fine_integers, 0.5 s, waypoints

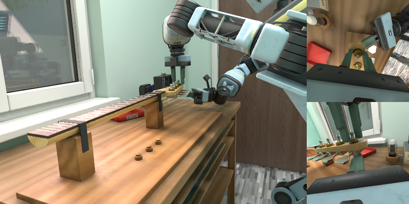R 567 -16 98, 71 70 10, 70 -72 1, 0. L 570 -12 157, 0 -1 -100, -100 -6 0, 32. Base. Camera 8 975 286, 57 -80 -19, -82 -58 -5
56663,-1563,9814,-16646,-6836,-18461,0,57014,-1195,15699,22837,-21492,28,3179,0,0,0

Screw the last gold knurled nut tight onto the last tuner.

56621,-1537,10193,-16493,-6776,-18578,0,56860,-1251,15756,16661,-26624,73,0,3,-1,-1
